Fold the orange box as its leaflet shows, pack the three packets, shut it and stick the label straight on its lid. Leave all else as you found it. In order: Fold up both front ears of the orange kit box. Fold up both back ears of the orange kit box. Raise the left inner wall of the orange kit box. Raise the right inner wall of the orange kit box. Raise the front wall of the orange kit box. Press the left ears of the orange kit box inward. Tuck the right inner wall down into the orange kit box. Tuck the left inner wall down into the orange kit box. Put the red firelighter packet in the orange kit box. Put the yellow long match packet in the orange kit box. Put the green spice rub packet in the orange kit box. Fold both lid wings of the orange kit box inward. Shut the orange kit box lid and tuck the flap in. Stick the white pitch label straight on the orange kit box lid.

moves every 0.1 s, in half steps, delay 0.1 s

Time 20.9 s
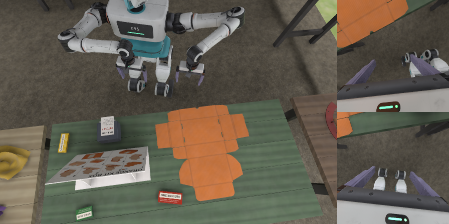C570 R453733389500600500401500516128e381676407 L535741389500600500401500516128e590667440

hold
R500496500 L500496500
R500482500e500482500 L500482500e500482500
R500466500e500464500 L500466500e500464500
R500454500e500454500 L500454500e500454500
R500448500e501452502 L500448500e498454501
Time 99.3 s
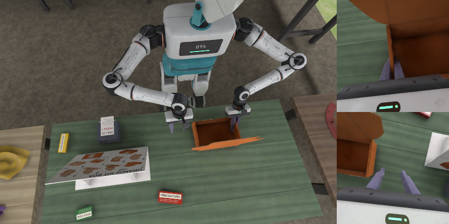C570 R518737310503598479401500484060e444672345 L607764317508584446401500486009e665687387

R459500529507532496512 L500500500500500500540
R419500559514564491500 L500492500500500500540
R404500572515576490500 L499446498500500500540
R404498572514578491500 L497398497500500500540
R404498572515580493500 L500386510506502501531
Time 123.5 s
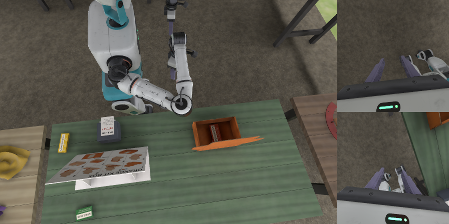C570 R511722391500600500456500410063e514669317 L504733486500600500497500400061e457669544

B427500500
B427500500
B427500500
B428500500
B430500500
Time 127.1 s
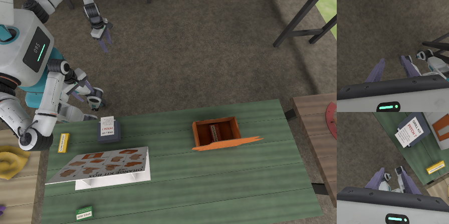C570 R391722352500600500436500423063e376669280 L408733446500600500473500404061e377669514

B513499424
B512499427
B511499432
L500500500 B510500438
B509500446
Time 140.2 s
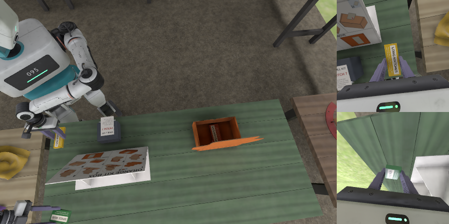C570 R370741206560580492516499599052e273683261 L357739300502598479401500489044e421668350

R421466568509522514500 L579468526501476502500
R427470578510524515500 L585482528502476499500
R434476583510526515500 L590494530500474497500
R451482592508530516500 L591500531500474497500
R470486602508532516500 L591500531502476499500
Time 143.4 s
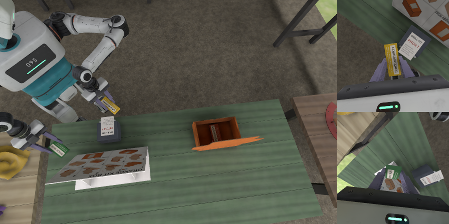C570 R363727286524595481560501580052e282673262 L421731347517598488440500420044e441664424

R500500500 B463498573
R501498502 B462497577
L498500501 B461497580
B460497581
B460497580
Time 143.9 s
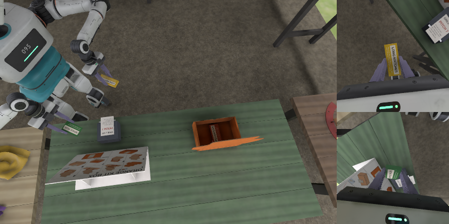C570 R374727313528595488535501594052e304673267 L413731388520598493464500407044e411664467

B461497579
B462497577
B464497574
B466498570
R499500498502500499500 B468498564
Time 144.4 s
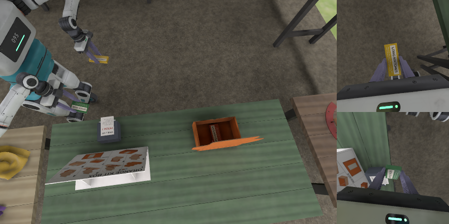C570 R377727343530595497506501600052e323673278 L392731426521598499493500400044e367664501

B471498558
B475499550
L502500499 B480499542
B484500534
L502500499 B488500525
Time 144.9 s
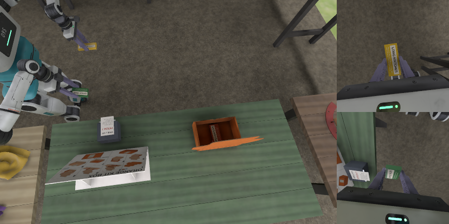C570 R373727364531595504485501599052e334673289 L371731448521598503514500401044e331664517

R500500497 B492500516
L502500499
L503500497 B502500501
B506500499
B511500499
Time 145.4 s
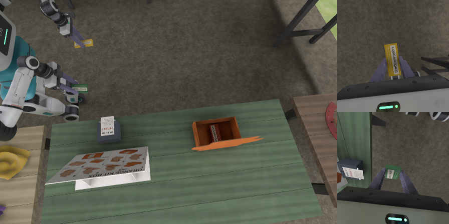C570 R372727369531595506480500598052e337673292 L366730453521598504519500402044e322664519

B515500500
B519500500
B523500500
B527500500
B531500500
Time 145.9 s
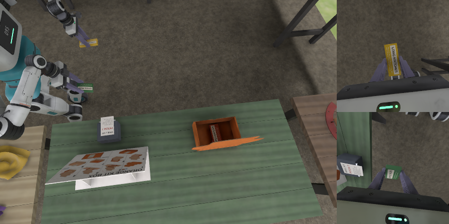C570 R381727370531595506480500598052e345673294 L374730455520598504519500402044e331664521

B535500500
B539500500
B543500499
B547500499
L500500500 B550500500
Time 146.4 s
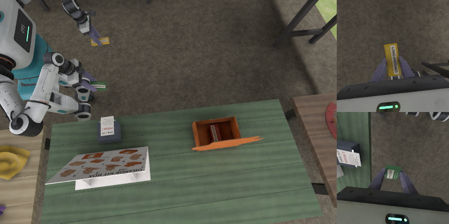C570 R400727374531595506480500598052e364673297 L394730458520598504519500402044e350664524

B553500500
B555500499
B558500499
B561500500
B564500500
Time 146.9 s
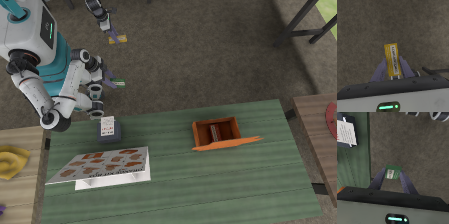C570 R429727379531595506481500598052e393673303 L423730464520598504519500402044e379664530

B566500499
B568500499
B570500500
R500500500 B571500500
B572500499
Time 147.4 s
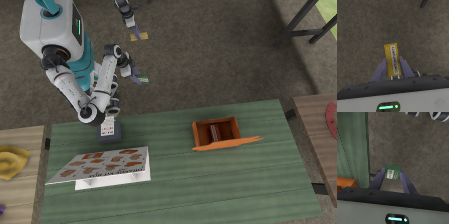C570 R465727386531595506481500598052e429673309 L459730470520598504519500402044e415664536

B574500499
B575500499
B575500499
B575500500
B575500500
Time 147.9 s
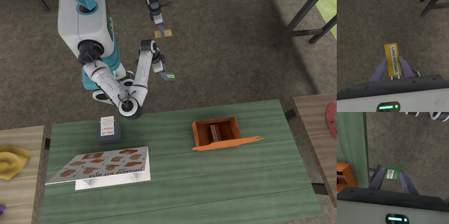C570 R505727393530595506481500598052e468673316 L499731477520598504518500402044e456664544

B575500499
B574500499
B574500499
B573500500
B572500500
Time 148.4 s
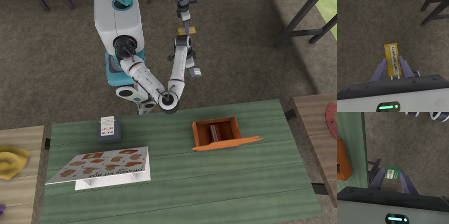C570 R545727400531595505481500598052e508673324 L539730484520598504518500402044e496664551

B570500499
B568500499
B567500499
B565500500
B562500500
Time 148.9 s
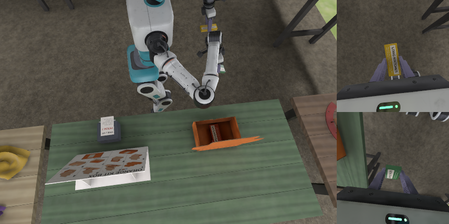C570 R582727407531595505482500598052e546673330 L577730491520598504518500402044e534664558

B559500499
B557500499
B554500500
B551500500
B548500499
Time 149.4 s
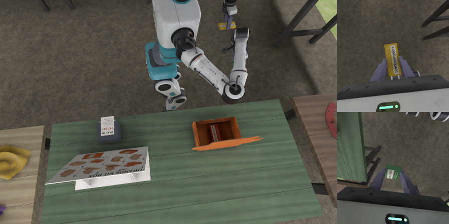C570 R614727412530595505482500598052e577673336 L609731497520598504518500402044e566664563

B544500499
B540500500
B536500500
B533500500
B529500500
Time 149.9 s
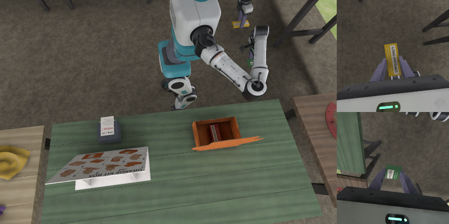C570 R637727416530595505482500598052e600673340 L632731501520598504518500402044e589664567

B525500500
B521500500
B516500500
B512500499
B508500499
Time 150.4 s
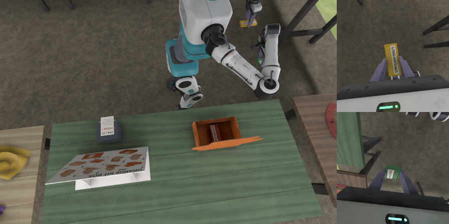C570 R650727419530595505482500598052e613673342 L645731503520598504518500402044e602664569

hold
B501500498
B501500493
B502500486
B503500479
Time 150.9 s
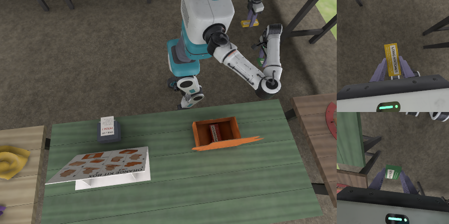C570 R651727418531595505483500599052e614673342 L647730502521598504517500401044e605664569

B504499472
R499500498 B505499466
L500500497 B506500460
B506500454
B507500449
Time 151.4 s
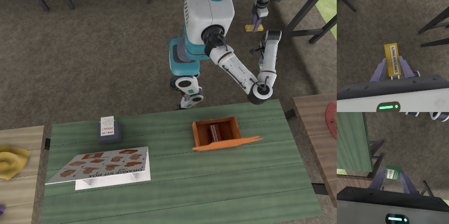C570 R648727406531595502494500600052e602673335 L654730490521598502505500400044e620664561

B508500444
B508500439
R499500498 B509499435
B510499431
L500500497 B510499427
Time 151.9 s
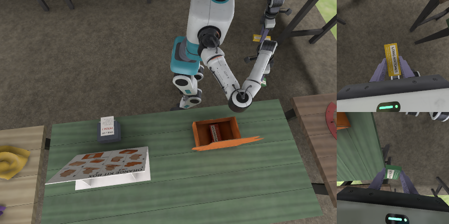C570 R638727384531595495516500599052e578673325 L662731465520598497484500401044e644664542

B510499424
B511499422
B511499419
B511499417
B511499417
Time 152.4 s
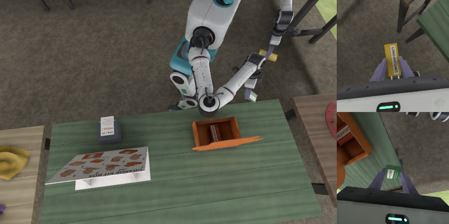C570 R618727360528595486544500590052e543673320 L665731430519598491456500410044e670664509

B511500416
B512500416
B512499416
B512499417
B511499418
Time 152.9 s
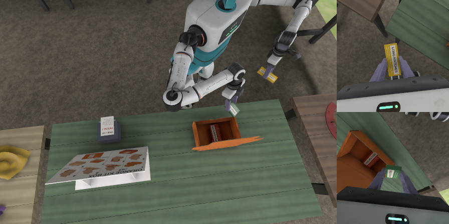C570 R589727341522595478570500571052e505673327 L656731393515598486430500429044e685664466

B511499421
B510499423
B510499426
B510499429
B509500433
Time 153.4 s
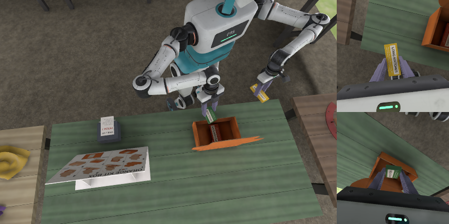C570 R558727332515595473588500548052e474673344 L637731363510598482412501453044e687664424

B508500438
B508500442
B508499447
R502500499 B507499452
L501500502 B506500458
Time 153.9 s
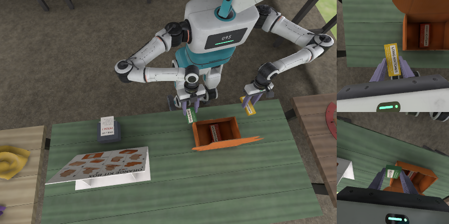C570 R533727332508595470597500526052e454673364 L616731344506598480403500475044e679664392

B504500464
B504500471
B503500477
L502500499 B502500483
R502500499 B501500489
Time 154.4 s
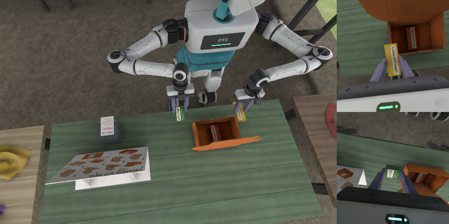C570 R519727335504595469599500513052e445673376 L604731336503598479401500487044e672664375

L501498502
hold
hold
L500500500
hold
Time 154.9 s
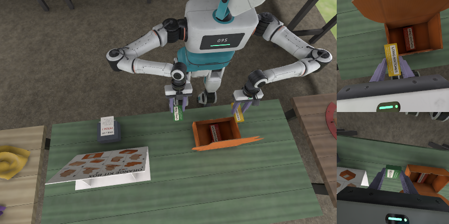C570 R517727335503595469599500511052e444673378 L602730335503598479401500489044e671664373

hold
R510504471489498499500 L488508463500498500500
R523510442479498497500 L476518427500496500500
R528514430476498496500 L473522411500496500500
R526512431476496496500 L474526415498496501500
R526508431473496496500 L479546434
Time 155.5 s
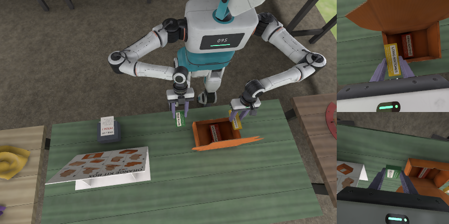C570 R521729325505591458599500512052e446675375 L598734322503598480401501487044e664666368

R523508437476496496500 L483570454497498500500
R515506462485498497500 L495586475
R505500488 L502590490
L504580499
L503566500
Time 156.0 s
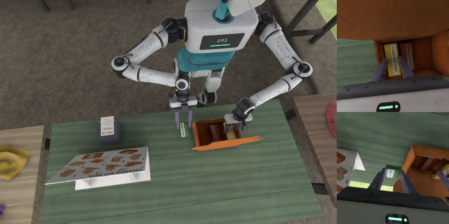C570 R526731313508583445599500515052e448678372 L595752311504598480401501485044e656676364

L501554502
R500500500 L500544503
L501524502
L500508500
hold
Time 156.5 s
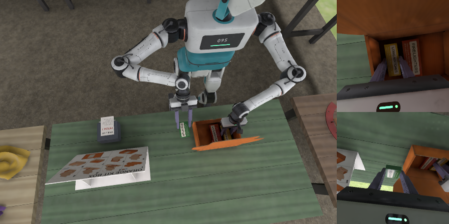C570 R526731313508583445599500515052e448678372 L595766312504598479401500485044e655683364

hold
L500500500500500500510
L500500500500500500507
hold
hold
L497472500
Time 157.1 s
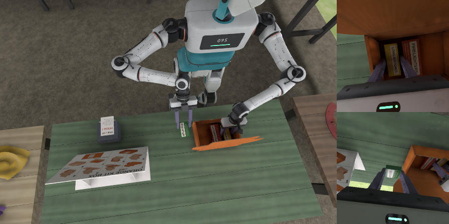C570 R526731313508583445599500515052e448678372 L595766312503598479401500485054e655683364

L490422498
L485386497
L486376499
R522502495497500500500 L498380504503492503500
R563506485492500499500e549506452 L516386516503476510500
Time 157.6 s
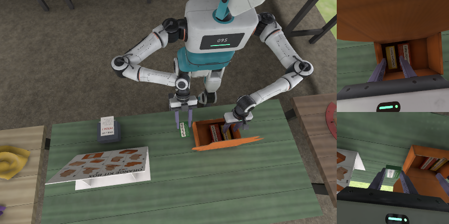C570 R526731313508583444599500515052e448678372 L592741311503598479401500485051e655672364

R593510480486500499500 L534392526505456519500
R601508478486500499500 L546396534507440528500
R601510484490500498500 L552398540511432529500
R600514490 L553398542514430530500e564466549
R586530494 L558422520516428528500e551474543
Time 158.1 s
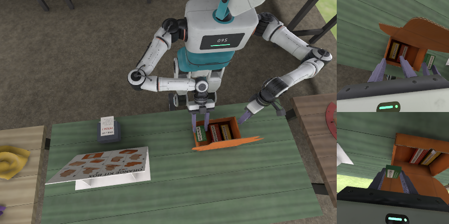C570 R551734308509577437599501514052e468683357 L603712320491598484422483440051e668661371

R561554499 L564462481520428527500
R530576499e529536497 L568498444523428528500
R502588496499498498500e502538509 L571520423524430526500
R487584497e489538515 L573528416526432522500
R487572500e490532513 L571528416527434520500
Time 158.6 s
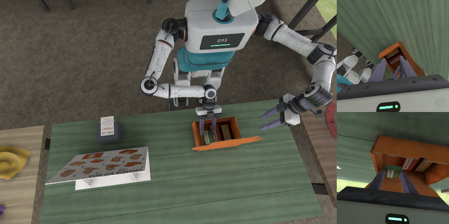C570 R561752307509577436599501515052e481691352 L621706309473596493482488402051e676661377

R493556501 L556522430521446516500
R497546500 L532514463509470508500
R498534501
R498518501 L502500499499500498500
hold
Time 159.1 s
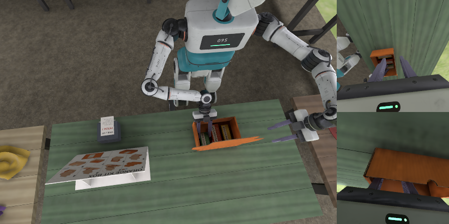C570 R560764307510576436599500515053e480698355 L631710298466594495515500401051e670663372

L499502498
hold
R500502500501500502510
R500502500501500502507
hold
hold
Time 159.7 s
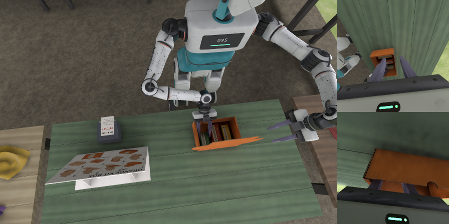C570 R560764307509576436599501515052e480699355 L631710297466594495514500401051e670663372

hold
hold
R503480500
R511432501
R517388502e509446480
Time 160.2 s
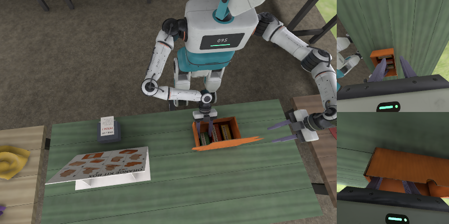C570 R560762307509576436599501515059e480698355 L631710297466594496514500401051e670663372

R514372501e509438480
R494384499504492505500e491434489
R460410492513470515500
R430432485519448523500e415422529
R418450482522438523500e408416542 Le500502500
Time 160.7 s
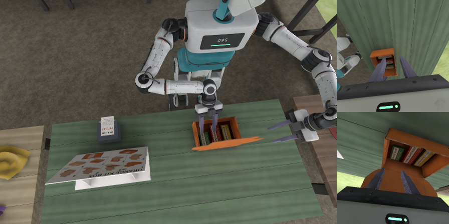C570 R557732306512581442595507530059e476682352 L631710297466594496514500401051e670663372

R416462484521434522500e425424547
R419466484521432519500e436456545
R419466484518430516500e452482537
R422466481517428512500e475492520
R441466466515426509500e507490496
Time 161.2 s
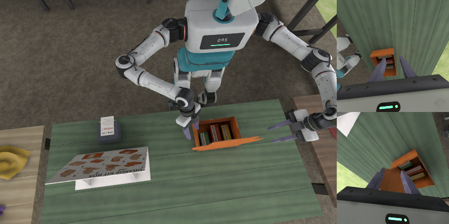C570 R534721301525592470557511581059e457667364 L631710297466594495514500401051e670663372

R461464449514424507500e543490470
R484468449510436502500
R501478455507454499500
R508484457504464499500
R510484455502468499500
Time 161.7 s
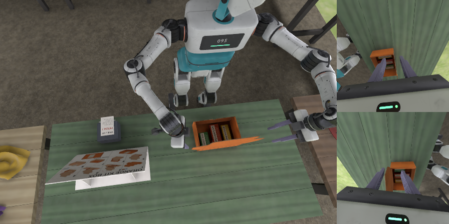C570 R527713289533594497504502600059e467664357 L631710297466594495514500401051e670664372

R508484457502468499500
R504490471502478499500
R503496487
hold
hold
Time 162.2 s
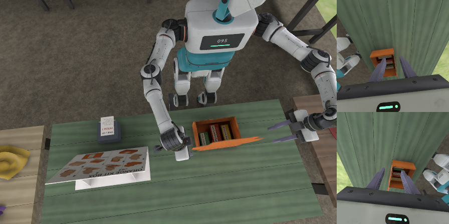C570 R529710282534594506485500599059e486662349 L631710297466594495514500401051e670664372

hold
hold
R507526502500502500480 L489524496500498500494
R514552504502504499500 L479550494503496500500
R517564502503504500500 L475562495
R520562502 L475562495
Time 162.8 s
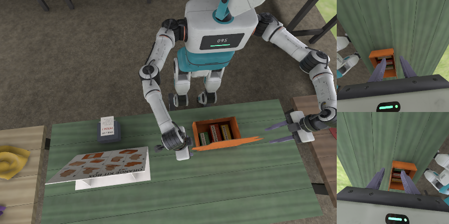C570 R531716283534594505486500599059e484665349 L629715297466594496516501401051e669666371

R522560505 L477562498500498500495
R519556505 L480558498
R511536501 L487536497
R504512499
hold
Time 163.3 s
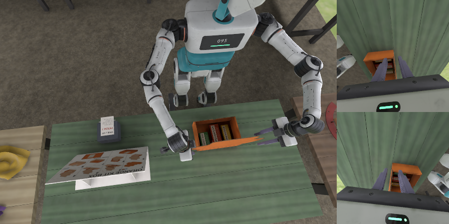C570 R535731283534594506487499599039e484672349 L623730296466594496517502401040e668673370

hold
hold
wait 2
R498498501
hold
R500500500
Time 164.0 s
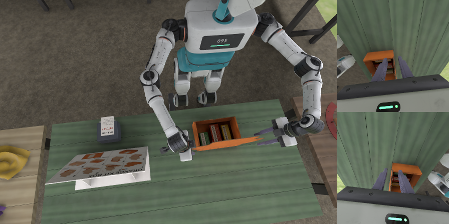C570 R535730283534594505487499599039e484672349 L623730296466594496517502401040e668673370

hold
hold
R500500500500500500460 L500500500500500500460
hold
hold
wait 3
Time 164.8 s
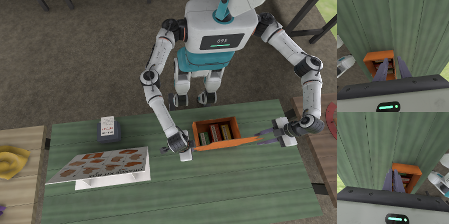C570 R535730283534594505487499599002e484672349 L623730296466594496517502401023e668673370

hold
hold
R499500506498512501500 L498500507500490500500
R498500517497532500500 L496500517499470498500
R500500531497554500500 L487500529497448500500e554490541
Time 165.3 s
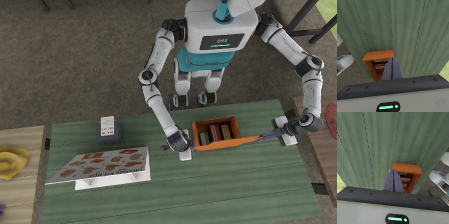C570 R535730284534594503494499600002e482672350 L623730297467594493523501403002e669673371

R506500542498574501500 L479500538500428500500
R514500545500584500500 L473500540503416500500
R523500543500586500500 L467500535503414500500
R529500538503586500500 L462500529503416500500
R534500532503586500500 L457500523503416500500
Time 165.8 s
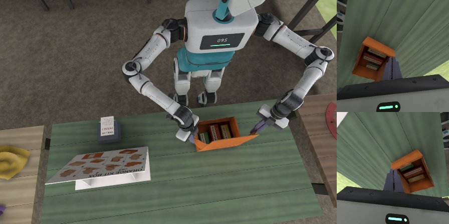C570 R538730295527594478562501579002e464670359 L617730306480594471581499442002e681670381

R539500528501586502500 L453500515503414500500
R542500522500586500500e560478469 L452500508501414502500
R541502515500582500500e573480466 L454500501501418502500
R529508513490562498500e547488479 L464508504490440500500
R512518518473532496500 L480518514473468499500
